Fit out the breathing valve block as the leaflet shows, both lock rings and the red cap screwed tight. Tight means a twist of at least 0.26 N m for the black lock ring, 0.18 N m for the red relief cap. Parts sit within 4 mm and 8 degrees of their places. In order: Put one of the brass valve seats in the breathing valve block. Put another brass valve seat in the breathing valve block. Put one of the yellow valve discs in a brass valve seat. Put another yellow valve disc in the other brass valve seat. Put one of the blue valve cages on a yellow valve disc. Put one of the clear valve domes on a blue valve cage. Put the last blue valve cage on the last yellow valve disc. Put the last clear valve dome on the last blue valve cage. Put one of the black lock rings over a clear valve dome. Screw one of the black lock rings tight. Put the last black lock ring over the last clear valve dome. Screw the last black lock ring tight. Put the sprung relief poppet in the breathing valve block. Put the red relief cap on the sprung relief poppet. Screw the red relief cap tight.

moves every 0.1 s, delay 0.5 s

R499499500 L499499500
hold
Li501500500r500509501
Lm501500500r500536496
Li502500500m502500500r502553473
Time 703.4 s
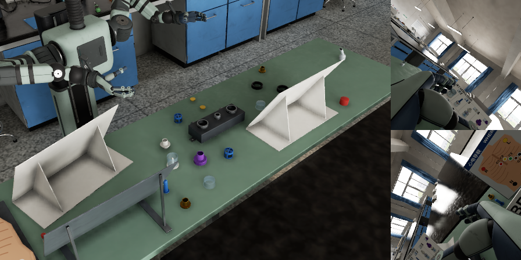C538 R439687560594482530535539415081t513490603i518589604m503590605r489590602e322675543 L499693708526483405404509472081t513510603i518411604m503411605r489410602e406674762

Lr502543457
Lr502519463
hold
Lr500501494
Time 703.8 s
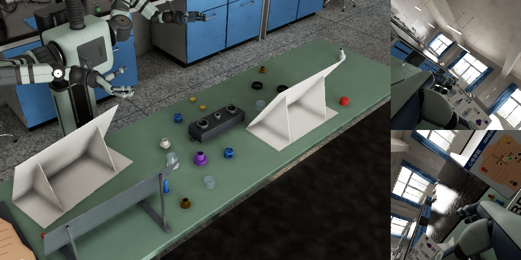C538 R439687560594482530535539415081t513490603i518589604m503590605r489590602e322675543 L499693708526483405404509472081t513510603i518411604m503411605r489417603e406674762

Lr500499496
hold
Ri501500500r500491501
Rm501500500r500464495
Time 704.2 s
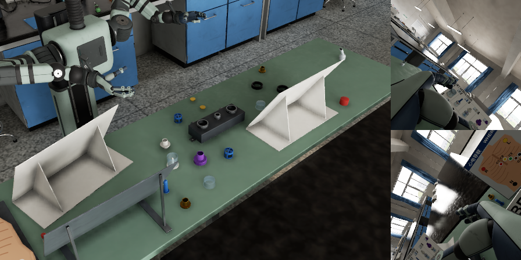C538 R439687560594482530535539415081t513490603i518589604m503590605r489590602e322675543 L499693708526483405404509472081t513511603i520411604m505411605r491467560e406674762

Ri502500500m502500500r502447472
Rr502458456
Rr502483465
Rr501497483
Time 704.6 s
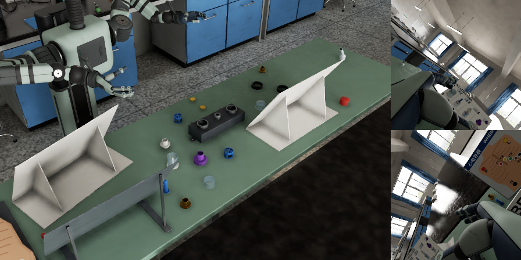C538 R439687560594482530535539415081t513490603i518589604m503590605r489590602e322675543 L499693708526483405404509472081t513511603i520411604m505411605r491466556e406674762

Rr500499494
Ri500499501r500500495 Li500501501
R501498499502498502500t500503501i500494501m500496500 L501502497500503498500t500496501i500506501m500504500
R504495497504496505500t500507501i500490501m500493500 L505505493500507496500t500493501i500510501m500507500
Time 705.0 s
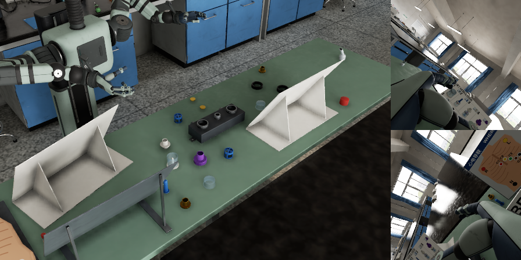C538 R439687560594482530535539415081t513490603i520589604m505590605r491534568e322675543 L499693708526483405404509472081t513511603i520411604m505411605r491466556e406674762

R507494495505496509500t500510501i500490500m500490500 L508506491500511494500t500491501i500510500m500510500
R509495494506497514500t500511500i500493499m500490500 L508505491500515494500t500490500i500507499m500510500
R508496494505498517500t500510500i500494499m500489500 L507503492501517494500t500489500i500506499m500511500
R506496494503499519500t500510500i500492500m500489500 L507502493503517493500t500489500i500508500m500511500
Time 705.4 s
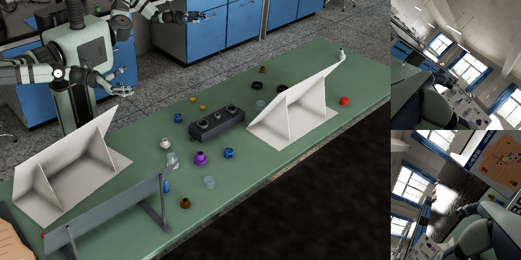C538 R439687560594483530535540415081t513489603i520588605m505589605r492534556e322675543 L499693708525483405404510473081t513510603i520412605m505411605r491466556e406674762

R506497495500499519500t500506500i500490500m500489500 L506501493503517493500t500494500i500504500m500510500
R506498495498499518500t500505500i500495500m500495500 L505501493503517493500t500495500i500505500m500505500
R506498495497497518500t500504500i500496500m500496500 L505501493504517493500t500496500i500504500m500503500
R506498495496495517500t500504500 L505500494504516493500t499500500i501500500m500501500
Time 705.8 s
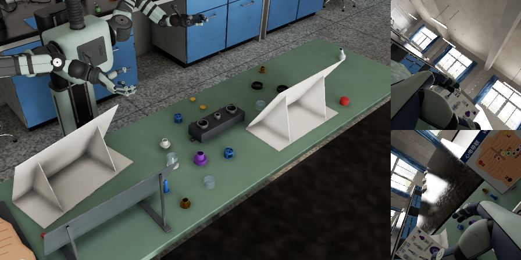C538 R443685558594496535532552421062t513502605i520575606m505578605r492534555e323668545 L501696704505482402402518492063t513499605i520425606m505423605r491466556e415681763

R505499495494494517500t500501500i500499500m500499500 L505499493504517493500t500492499i500503499m500505499r500500499
R505498495493493516500t500507499i500496499m500496499r500500499 L504499492505517492500t500499500i500502500m500501500r501500500
R505498496493492513500t500501500i501500500m500499500r500500501 L504499494505515493500t500497500m500502500
R504499497494493510500t500503500i500499500m500499500r500500501 L503498495504512495500t500501500m500498500
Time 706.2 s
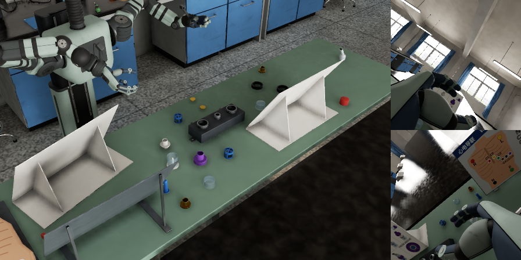C538 R446685556590522536517559421044t513510605i520566605m505567605r492534555e330656550 L504697701477488403406528519045t513490605i520432605m505433605r491466556e427689763

R502499497494494508500t500499500i500502500m500501500 L501498495503511495500
R502498497494494508500m500501500 L500499495503510495500t500501500r499500500
R503498497495493507500i500501500 L502498494504509495500
R503499498495493506500 L502498495504509495500
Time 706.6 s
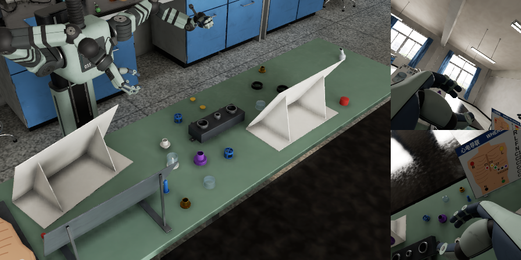C538 R449686554578547542511555417036t513515604i520563605m505563605r491534555e339648555 L506698698452498412418536544038t513486604i520435605m505436605r492466555e441697759

R502500497494493506500 L501498495504509495500
R503499497493491507500 L502498493505511494500
R504499497492488508500 L503497491506514492500
R506499496490487508500 L504497490508515491500
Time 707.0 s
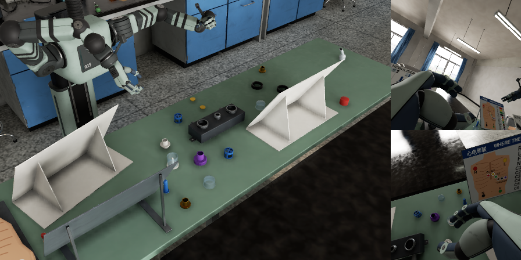C538 R450686553566561544513549414037t513514604i520564605m505564605r491534556e346643560 L507698696439507421429539559040t513486604i520435605m505434605r492466556e451704753

R506499496490486507500 L504497489509514490500
R505499497490485507500 L503496489510513490500
R505499497489485506500 L503495489510512489500e519458479
R505499496489485505500 L504495487511511488500
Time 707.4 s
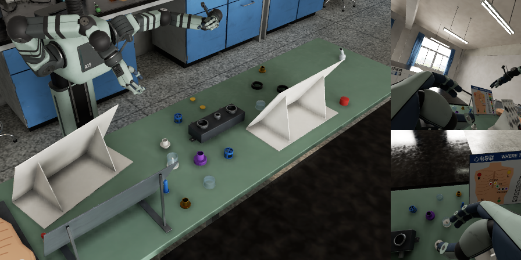C538 R452686551553572545519542411038t513514604i520565605m505564605r491534556e352641564 L508698694428518434443539573040t513487604i520435605m505434605r491466556e457708748

R505499497489485504500 L505498484512509488500
R505500497488485503500 L506497483511503487500
R504500497488485502500 L506497483510498487500
R504499498488486501500 L506496485507492487500
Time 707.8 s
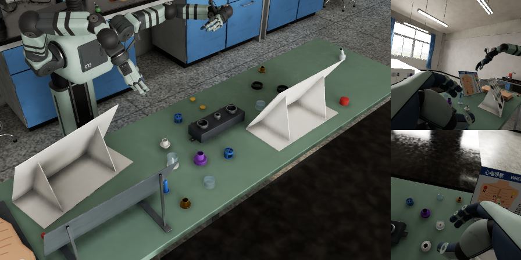C538 R455686550534584543535531412038t513514604i520565605m505564605r491534556e360639569 L511697691419537454466535588040t513487604i520435605m505434605r491466556e465696742

R504499498488486500500 L505498485504487487500
R504501498488486500500 L505499485502485488500
R504502497488486498500 L505500486501485489500
R504503497487486497500 L506502486502484489500
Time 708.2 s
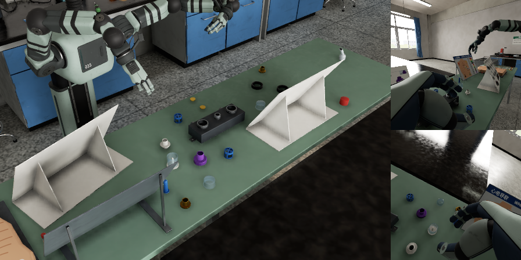C538 R457687548519592533554518418038t513514604i520565605m505564605r491534556e365638573 L515697684424558470480524595040t513487604i520435605m505434605r491466556e471683732

R504503496487486496500 L505503486502483489500
R503503497488486494500 L503504487501484489500
R503504498488487493500 L503505488500484489500e491461475
R502506498488487492500 L503505488500484489500e490462470
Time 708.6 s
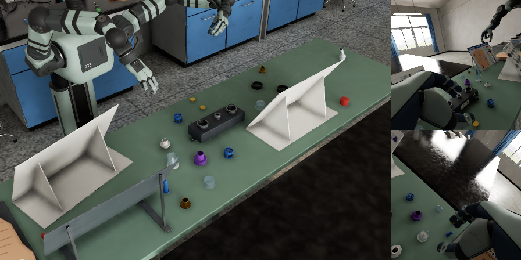C538 R460688546513598517573502431038t513514604i520565605m505564605r491534556e366637575 L519698677446574460465524591040t513487604i520435605m505434605r491466556e465672734

R501507498489488492500 L503506489499484489500e490468469
R500509498491490492500 L503507490499484489500e492474468
R500510499492491493500 L503508490499484489500e494478466
R499509500495494495500e496507488 L503510490500484488500e497482463
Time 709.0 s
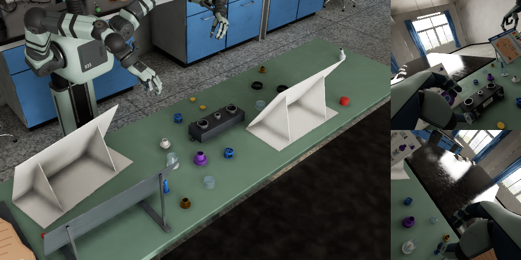C538 R462689545518598503584486447038t513514604i520565605m505564605r491534556e364637573 L522700671468581452450528582040t513487604i520435605m505434605r491466556e461660731

R499506500498497498500e498505492 L504511490501484488500e499486459
R499502500499499499500 L503513489503484489500e500490454
L503515489506484491500e500494448
L503517490509485494500e498497448
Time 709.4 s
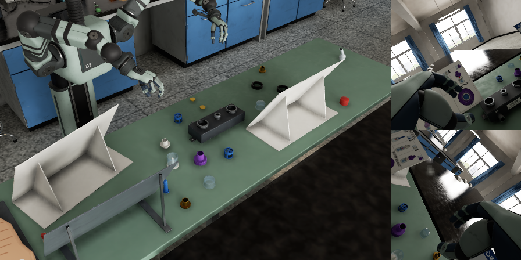C538 R464693544530595491589469466038t513514604i520565605m505564605r491534556e359639569 L525703667494584446437539567040t513487604i520435605m505434605r491466556e456645718

L502519489511486496500
L502521490513486500500
L502522493514487503500
L501521495511490504500
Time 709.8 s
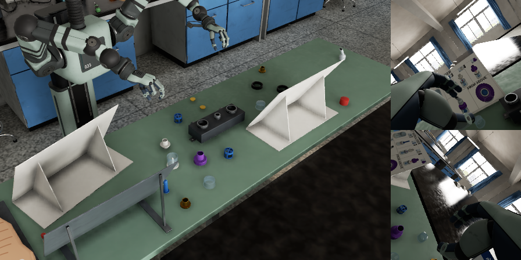C538 R464695543534593489589464471038t513514604i520565605m505564605r491534556e358641566 L528708662522585451430548552040t513487604i520435605m505434605r491466556e455638700

L500519497508493504500
L500512500505496503500
L499504500
hold
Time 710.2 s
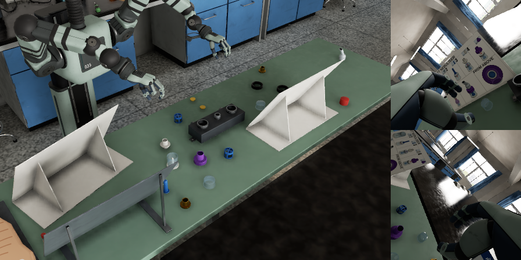C538 R464695543534593489589464471038t513514604i520565605m505564605r491534556e357640566 L530718659533591473421542544040t513487604i520435605m505434605r491466556e452637678

hold
hold
hold
hold
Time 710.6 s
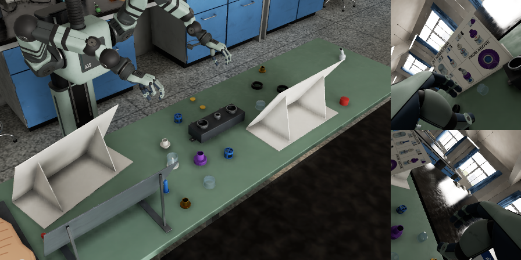C538 R464695543534593489589464471038t513514604i520565605m505564605r491534556e357640566 L530725658530594486415533541040t513487604i520435605m505434605r491466556e450640665

R498499501
L498498501
R498499500
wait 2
B501499499
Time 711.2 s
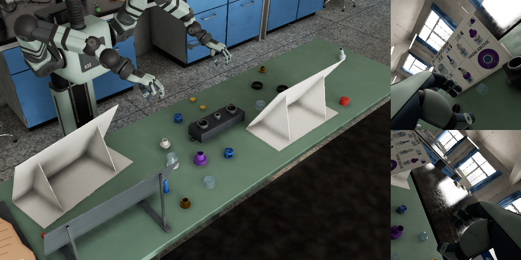C538 R464695543534593489589464471038t513514604i520565605m505564605r491534556e357640566 L530725658530594486415533541040t513487604i520435605m505434605r491466556e450640665

B504493494
B510484486
B516474477
B521465470
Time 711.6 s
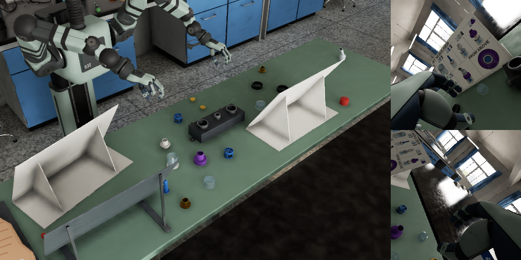C538 R464694543534593489589464471038t513514604i520565605m505564605r491534556e357640566 L530724658530594486415533541040t513487604i520435605m505434605r491466556e449640665

B526458463
B529452458
B531447454
B532445452
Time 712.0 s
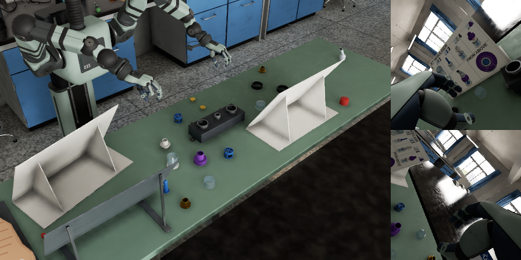C538 R460694536533593487588464468038t513514604i520565605m505564605r491534556e352641558 L529725649529594484416533543040t513487604i520435605m505434605r491466556e448640653

R497499501 B532445452
B531446453
B529450456
B526456461
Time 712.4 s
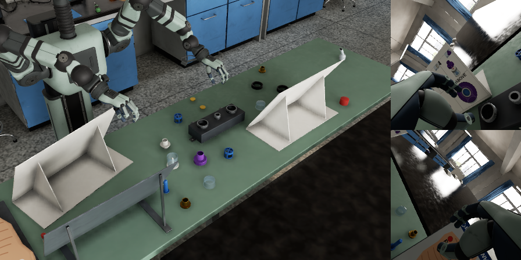C538 R443695506532593485584464459038t513514604i520565605m505564605r491534556e340641543 L523725611528594482421533552040t513487604i520435605m505434605r491466556e444640629

B523463467
B518471474
B512480482
B506490491
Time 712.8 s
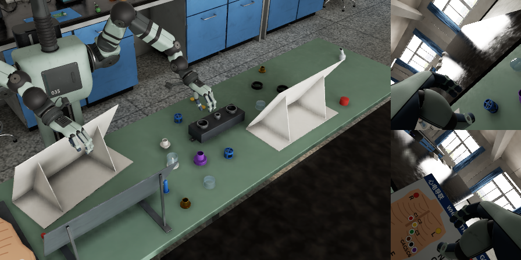C538 R413695468529593480577464447038t513514604i520565605m505564605r491534556e316640520 L508724560525594478429533563040t513487604i520435605m505434605r491466556e432640590

hold
hold
hold
hold
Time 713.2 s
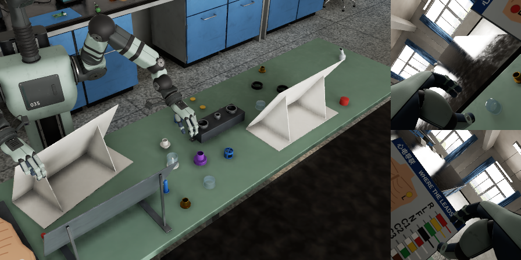C538 R388695445528593477571464440038t513514604i520565605m505564605r491534556e298640506 L492724526523594476436533570040t513487604i520435605m505434605r491466556e420640563

hold
hold
hold
hold
